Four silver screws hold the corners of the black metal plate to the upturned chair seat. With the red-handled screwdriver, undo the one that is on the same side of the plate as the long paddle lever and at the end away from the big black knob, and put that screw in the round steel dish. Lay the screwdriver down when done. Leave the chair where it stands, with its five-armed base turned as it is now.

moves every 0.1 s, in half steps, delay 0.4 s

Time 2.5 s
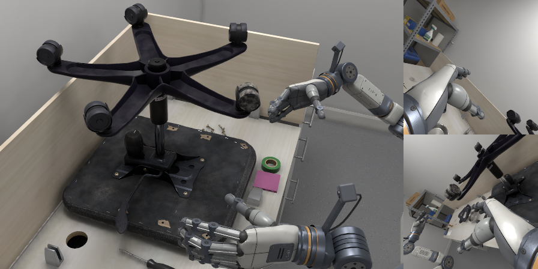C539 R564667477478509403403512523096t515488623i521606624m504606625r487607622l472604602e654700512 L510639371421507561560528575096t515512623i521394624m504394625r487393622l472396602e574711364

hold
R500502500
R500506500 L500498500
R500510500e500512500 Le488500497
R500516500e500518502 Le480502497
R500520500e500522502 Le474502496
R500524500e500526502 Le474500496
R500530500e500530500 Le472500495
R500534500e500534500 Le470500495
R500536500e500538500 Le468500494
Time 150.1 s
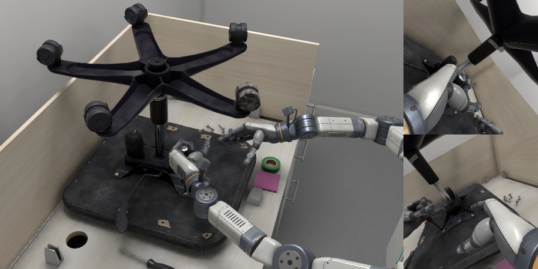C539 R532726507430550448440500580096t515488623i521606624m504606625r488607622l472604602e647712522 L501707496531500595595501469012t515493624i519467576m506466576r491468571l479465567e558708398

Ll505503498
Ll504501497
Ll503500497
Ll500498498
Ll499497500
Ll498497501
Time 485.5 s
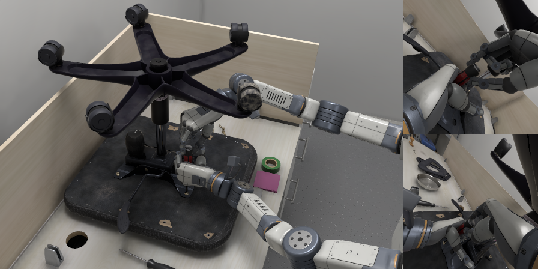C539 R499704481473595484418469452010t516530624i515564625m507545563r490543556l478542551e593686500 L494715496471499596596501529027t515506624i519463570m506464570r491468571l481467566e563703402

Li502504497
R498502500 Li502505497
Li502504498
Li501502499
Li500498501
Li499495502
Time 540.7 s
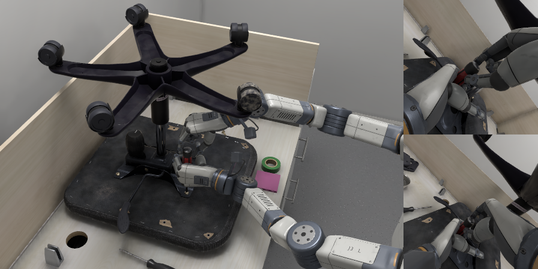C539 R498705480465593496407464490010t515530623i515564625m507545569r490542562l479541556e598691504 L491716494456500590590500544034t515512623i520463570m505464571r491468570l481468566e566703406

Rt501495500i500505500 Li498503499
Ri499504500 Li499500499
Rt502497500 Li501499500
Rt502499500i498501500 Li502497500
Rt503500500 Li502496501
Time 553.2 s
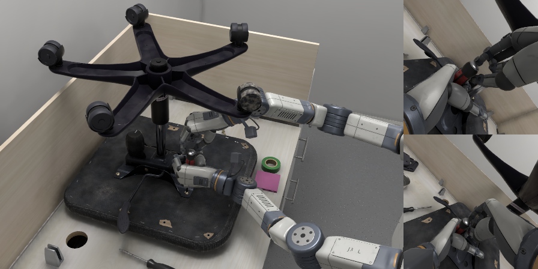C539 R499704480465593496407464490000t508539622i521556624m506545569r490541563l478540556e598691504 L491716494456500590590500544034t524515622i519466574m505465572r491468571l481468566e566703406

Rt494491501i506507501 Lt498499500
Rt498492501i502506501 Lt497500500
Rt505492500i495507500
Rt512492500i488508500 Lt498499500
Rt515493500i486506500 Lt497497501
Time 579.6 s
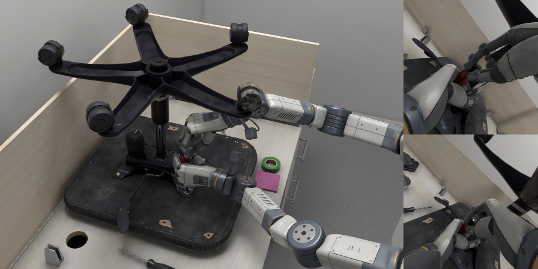C539 R498704480464593497407464490000t508542623i526551623m507545569r490542562l479541556e598691504 L491716494456500590590499544000t515474624i520464569m507463567r490465564l480464557e566703406

Rt517491500i484508500 Li500498503m497501501
R500502500t516494500i485505500 Li500498504m499502499
Rt510501499i491498500 Lm500502498
R500500500t504509499i498490499 Li500500501m501501498
Rt500514497i501485497 Li500501498
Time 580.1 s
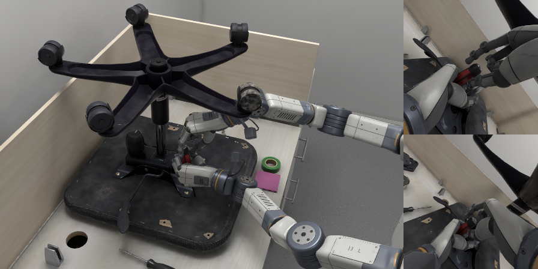C539 R498704480464593497407464490014t510527624i524568626m507545569r490542562l479541556e598692504 L491716494456500590590500544000t515473624i520463570m505461571r490465564l480464557e566703406

Rt497512498i502486497 Li500502495
Li500502494
Rt496507498i502493498 Li500501493m501500500
Rt495508498i503493498 Li501500494
Rt494509498i505493498
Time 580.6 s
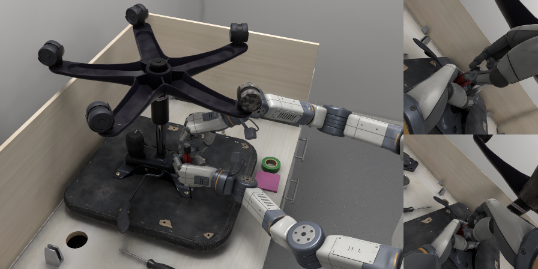C539 R498704480464593496407464490005t519533623i516561625m507545569r490542562l479541556e598692504 L491716494456500590590500544000t515474624i520463572m505463569r490465564l480464557e566703406

Rt493509498i505493498 Li501498497
Rt495506499i504496499 Li500497502m499500500
Rt495505500i503496500 Li499497504
Rt497505500 Li498498506
Rt492493502i507507503 Li498498506
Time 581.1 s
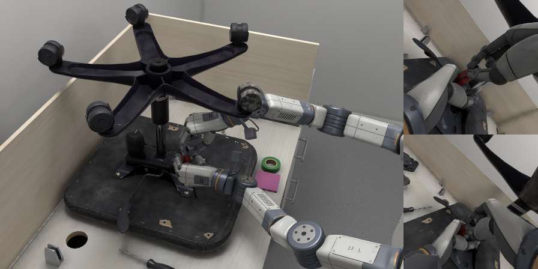C539 R498704480464593496407464490000t513541622i521553623m507545569r490542562l479541556e598692504 L491716494456500590590500544000t515474624i521465566m506463569r490465564l480464557e566703407

Rt491490502i508510503 Lt500499500i499500504
Rt491489502i509510502 Li500502500
R498502500t497491501i502508501 Li501504496m501500500
Rt506491500i494509500 Li501502496m501499500
Rt515491500i486509500 Lt500501500i502501495m502499500
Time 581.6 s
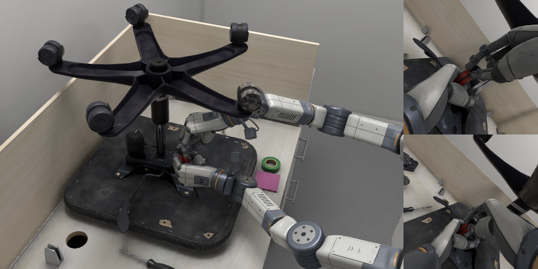C539 R498704480464593497407464490000t504539623i529556625m507545569r490542562l479541556e598692504 L491716494456500590590500544000t515474625i519461574m505463569r490465564l480464557e566703406

Rt518493500i484506500 Li502499496
Rt513499500i489500500 Lt500501500i501499496m500499500
Rt506506499i495493499
Rt501513498i500487498 Li499498499m497500500
Rt500514497i501485497 Li498498501
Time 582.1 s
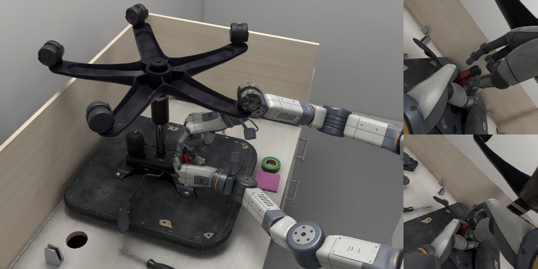C539 R498705480464593497407464490015t510527624i523569626m507545569r490542562l479541556e598692504 L491716494456500590590500544000t515473624i520464570m507463569r490465564l480464557e566703406

Rt497509498 Li498498503m497501500
Rt496504498i502491497 Li499498503m499501499
R501502502t495502499i503495498 Lm501501499
Rt495502499i504496498 Li501499500m503500500
R501502502500500500500t494503500i504496499 Li502501497
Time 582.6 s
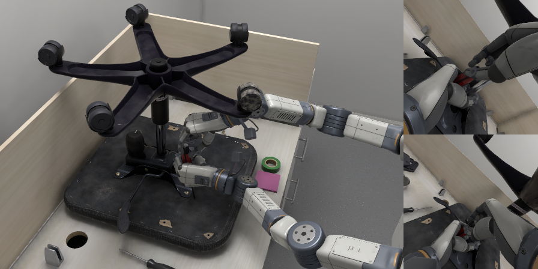C539 R498704479464593496407464490000t519538622i516560625m507545569r490542562l479541556e598692504 L492716495456500590590500544000t515474624i519463570m504462569r490465564l480464557e566703407

Rt495503501i505497500 Li502502494m502499500
Rt496504500i504497500 Li502502494m501499500
Rt497505500i503497500 Li502502494m500499500
Ri502497500 Li501502497m499500501
Rt491492502i507509503 Li499501499m498500500
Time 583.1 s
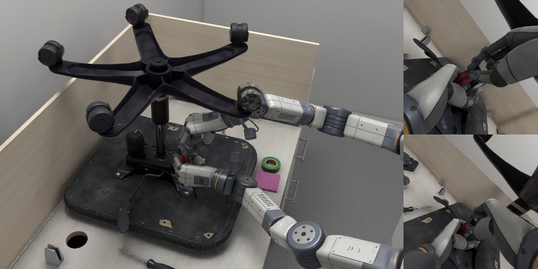C539 R498705480464593496407464490000t511542621i522553623m507545569r490542562l479541556e598692504 L491716494456500590590500544000t515474624i520463570m506463569r490465564l480464557e566703406

Rt489489502i509512503 Li497500502m497500500
Rt491489501i507512502 Li498498505
Rt500490500i498509501 Li498497506
Rt511491500i489509500 Lt500499500i499497505m501500499
Rt517492500i483507500 Li500497502m503500499
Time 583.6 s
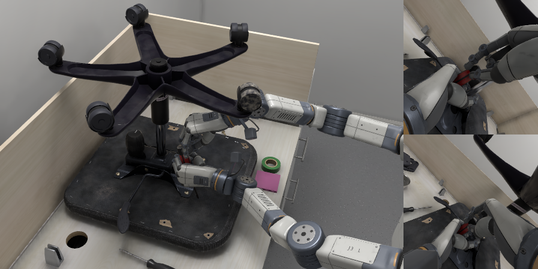C539 R498704480464593496407464490000t506540623i528554625m507545569r490542562l479541556e598692504 L491716494456500590590499544000t515474624i521465568m505463569r490465564l480464557e566703406

Rt515496500i486503500 Lt500499499i501500498
Rt509503499i493496499 Li501502496m503500499
Rt503510498i499489498 Li502503495m502500500
Rt501514497i502485497 Li502503494m501499500
Rt497511498 Li502502494m499499501
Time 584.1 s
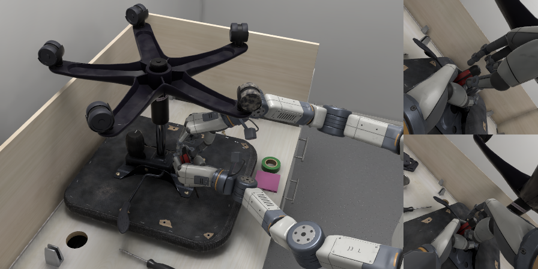C539 R498705480464593496407464490016t513526624i519569626m507545569r490542562l479541556e598692504 L491716494456500590590500544000t515473624i519461574m505463568r490465564l480464557e566703406

R500502502i501491498 Lm497498501
Rt496503499i502494498 Lt500500501i499499498
Rt495503499i503494498 Li498496501m497498501
Rt494504499i504494498 Li498495502m498499499
Rt494504500i504496499 Li498495503m500500499
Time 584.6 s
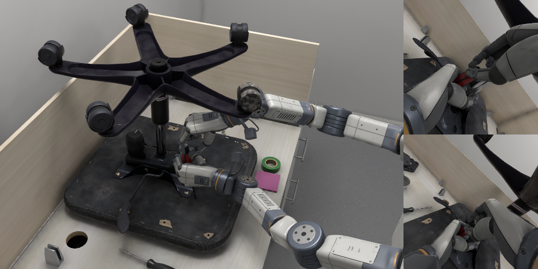C539 R498704480464593496407464490000t518538622i517559624m507545569r490542562l479541556e598692504 L492716495456500590590500544000t515473623i521466567m506463569r490465564l480464557e566703407

Rt496504500i505497500 Li499496503m502502497
Rt497504500i504497500 Li500499502m503503497
Rt498504500i503497500 Lt500501500i501502500m503504498
Rt492492503i506508503 Li502505497m503503499
Rt490489502i508511503 Li502505497m502501501
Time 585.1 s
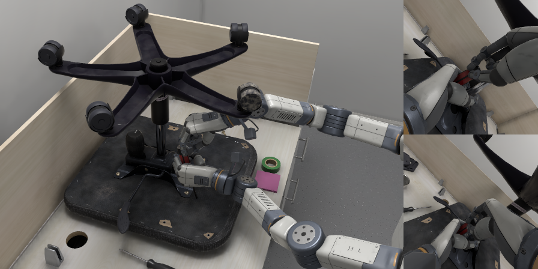C539 R498705480464593496407464490000t510543621i523552623m507545569r490542562l479541556e598692504 L491716494456500590590500544000t515473625i519461572m504462569r490465564l480464557e566703406

Li502504497m499498502
R498502500t498492500i501508501 Li501503496m498497502
Rt507491500i492508500 Li500500496m497496502
Rt515491500i485508500 Li498498497m497496501
Rt518494500i485505500 Li498496500m498496501
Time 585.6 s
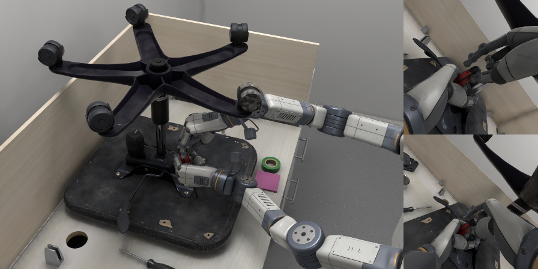C539 R498705480464593496407464490002t501535624i532560626m507545569r490542562l479541556e598692504 L491716494456500590590500544000t515474625i521466571m508465567r490465564l480464557e566703406

Rt512500500i490499500 Li498495502m499498500
Rt505507499i497492499 Li499495503m501500499
Rt501513498i501486498 Li500496503m503503497
Rt497512497i502486497 Lt500499499m503505497
Li502501500m503505498
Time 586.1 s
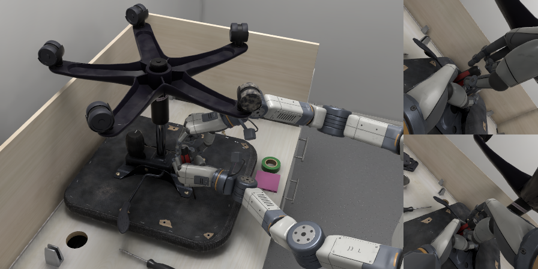C539 R498705480464593496407464490017t516525624i517570626m507545569r490542562l479541556e598692504 L491716494456500590590500544000t515474625i520464568m504460570r490465564l480464557e566703406

Rt496507498i502491497 Li502504497m502504498
Rt496507498i503491497 Li502504497m501502500
Rt495508498i504492497 Li502504496m498498501
Rt495508499i505493498 Li501502494m497495502
Rt495506500i504496500 Li499500495
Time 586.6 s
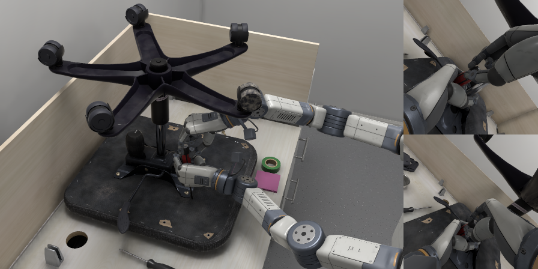C539 R498705480464593496407464490004t517534623i516561625m507545569r490542562l479541556e598692504 L491716494456500590590500544000t515473624i520462573m507465568r490465564l480464557e566703407

Rt496505500i504497500 Lt500500501i497498497
Rt496505500i503497500 Li498497499m500499500
Rt491494502i507507503 Li498496501m501499500
Rt489492501i507510503 Li499496502m502500499
Rt489491501i508510502 Li499497502m502501498
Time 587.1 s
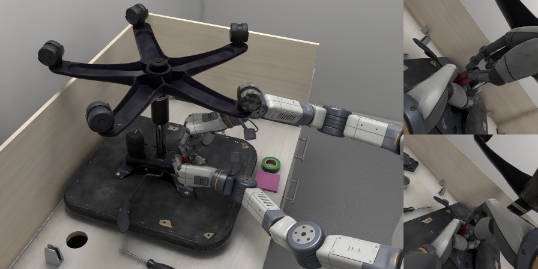C539 R498705480464593496407464490000t511542622i523551623m507545569r490542562l479541556e598692504 L491716494456500590590499544000t515473624i521465568m505462569r490465564l480464557e566703406

Rt495493500i503507501 Li501499502m502502498
Rt504491500i496508500 Li502501501m500502499
Rt513491500i487509500 Li502504499m499500500
Rt518493500i483507500 Li502505498
Rt515498500i488502500 Lt500501500i502504497m499499501
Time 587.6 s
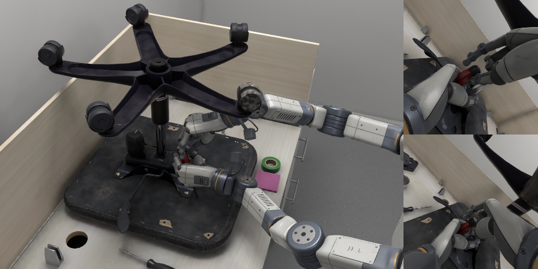C539 R498705480464593496407464490004t499534624i533561626m507545569r490542562l479541556e598692504 L491716494456500590590500544000t515473625i519461571m507463568r490465564l480464557e566703406

Rt508504499i494494499 Li500503496m499499501
Rt502511498i500487498 Li498500496m499498501
Rt500514497i502485497 Li498497498m499498501
Rt497510498 Li498495502
Li498495502
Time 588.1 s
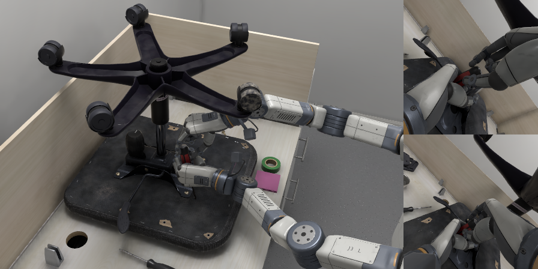C539 R498705480464593496407464490016t518526624i515570626m507545569r490542562l479541556e598692504 L491716494456500590590500544000t515473625i522466570m506463568r490465564l480464557e566703406

Li499495502m501501499
Rt498506498 Li500496501m502503498
Rt498506498i501493498 Lt500499499i502498499m503504496
Li502500496m503503496
Ri502493498 Li502502495
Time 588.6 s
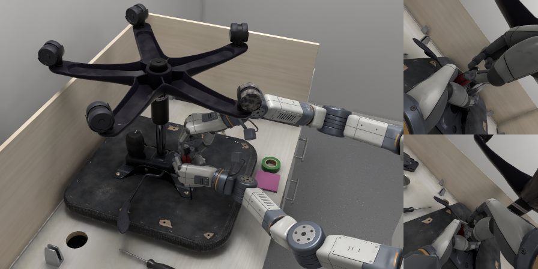C539 R498705480464593496407464490004t517534623i516561625m507545569r490542562l479541556e598692504 L492716494456500590590500544000t515474625i518463571m505461570r490465564l480464557e566703407

Rt498506498 Li502503495m499499499
Li502503495m497496501
Rt499493501i500506501 Li501503495m497495502
Rt499490501i500509501 Lt500501501i500503496m497495502
Ri499510501 Li498501497m498496503
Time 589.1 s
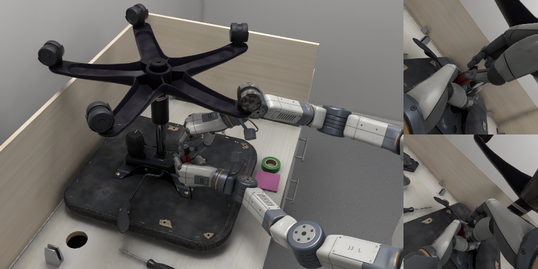C539 R498705479464593496407464490003t517535623i517560625m507545569r490542562l479541556e598692504 L492716495456500590590500544000t515473624i520462571m508465566r490465564l480464557e566703407

Rt500494501 Li497498501m499498503
R500502498t502498500i497502500 Li498496503m501501502
Rt503499500i497500500 Li498496503m503505500
Rt503500500 Li500496503m503505498
Rt502504500i500496500 Lt500499500i501497503m501502498
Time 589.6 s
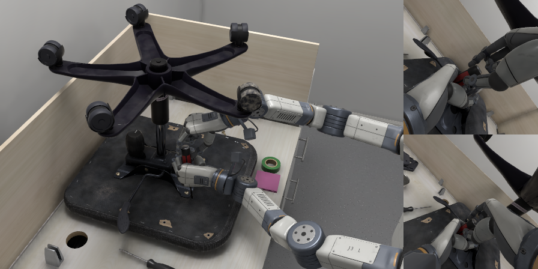C539 R498705480464593496407464490017t516525624i517570626m507545569r490542562l479541556e598692504 L491716494456500590590500544000t515474625i520466567m503459570r490465564l480464557e566703406

Rt500510499i501490499 Lt500499499i503498501
Rt500514497i502485497 Li502501500m499499499
Rt497512498i502486497 Li502504497
Rt497509498
Ri501492498 Li501503496
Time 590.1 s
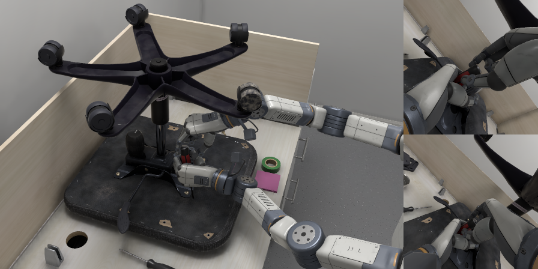C539 R498705480464593496407464490015t519527624i515569626m507545569r490542562l479541556e598692504 L491716494456500590590500544000t515474625i519461572m506464569r490465564l480464557e566703406

Li499502494
Li497500494
Lm501499499
Lt500501501i498497498
Li499496500
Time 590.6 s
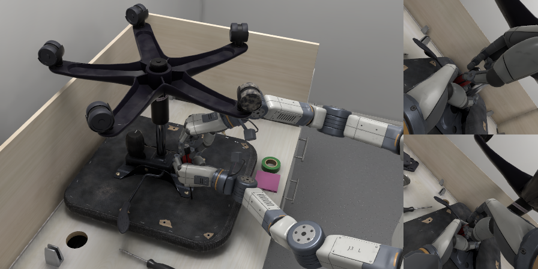C539 R498705479464593496407464490004t518533623i516560625m507545569r490542562l479541556e598692504 L491716494456500590590500544000t515473624i521465570m505463569r490465564l480464557e566703407

Li500495502
Rt501506498 Li502495502
Rt502500499i500500499 Lt500499500i503496501m499501500
Rt502493501i499508501 Lt500499499i502498499
Rt502490501i499510501 Li502501496m498502500
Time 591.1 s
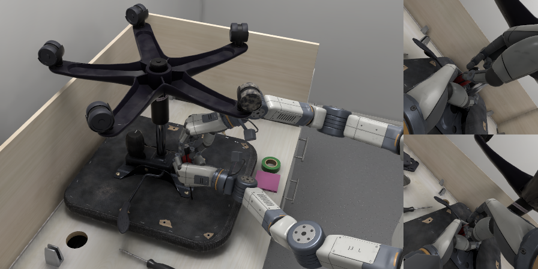C539 R498705479464593496407464490003t517534623i516560625m507545569r490542562l479541556e598692504 L492716495456500590590500544000t515474625i518463571m506462569r490465564l480464557e566703407

Rt500491501 Li502503495m499501500
Rt499495500 Li501504496m501500500
Rt498498500i501501500 Li499504497m501499500
Li497503498
Rt500500501i499500500 Li497502500
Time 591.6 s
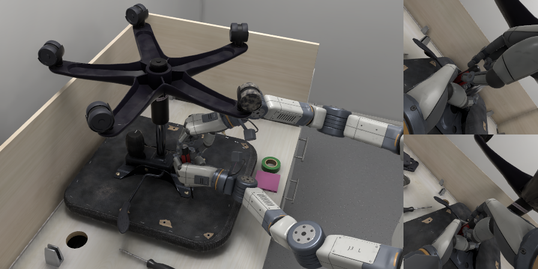C539 R498705480464593496407464490014t518527624i515568626m507545569r490542562l479541556e598692504 L491716494456500590590500544000t515473624i521462571m505464569r490465564l480464557e566703407

Rt499500500m500499504r500499503l500499501 Li497499503
Rt498500500m499499505r500498504l500498503 Li498496504
Ri500499499m499500502 Li500496503
Rm500500502l500500502 Lt500499500i502498501
Rl500500501 Li502500499
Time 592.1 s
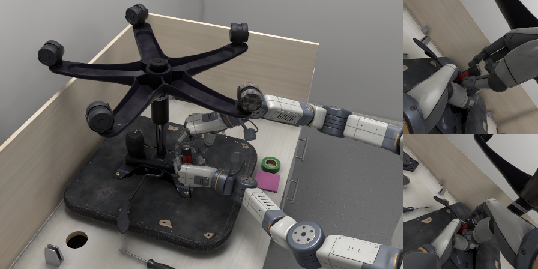C539 R498705480464593496407464490018t517524624i515570626m507545569r490542562l479541556e598692504 L491716494456500590590500544000t515473624i519467568m505463569r490465564l480464557e566703406

R500498500t500496500i500504500 Lt500498499i502501498
R500490500494494507500t500493500i500507500 Li502501497
R502478499488488516500 Li502501497
R507478504485484521500 Lt500501500i501500498
R511484507484480523500 Li499500500
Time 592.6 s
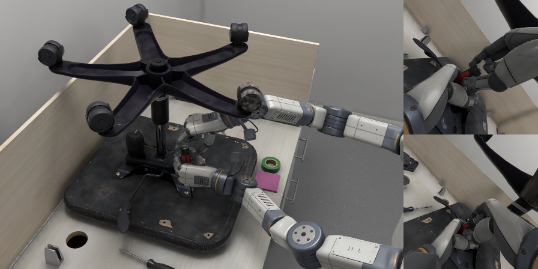C539 R498705480464593496407464490017t515524624i515569625m507544574r490540566l479539559e598692504 L491716494456500590590500544000t515472624i520463571m505463569r490465564l480464557e566703406

R514492510485478521500 Li498499502
R516496512483478520500 Li498498504
R517498514483476519500 L500496500t500499500i498498504
R519498517486474515500 L500492500i498498503
R522498520487472511500 L500490500i499499501
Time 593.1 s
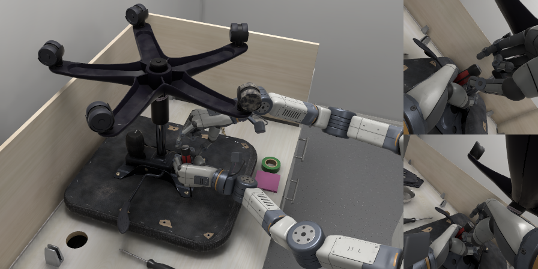C539 R499701480451585480416448483027t515518624i515576625m507544574r490540566l479539559e603696507 L491716494456500590590500544000t515472623i521464569m505463569r490465564l480464557e566703406

R528500521488468507500 L498490500i501501498
R528498521490468506500
R524498518491472504500 Li502502497
R514498510495482503500 Li502502497
Lt500501500i502501496
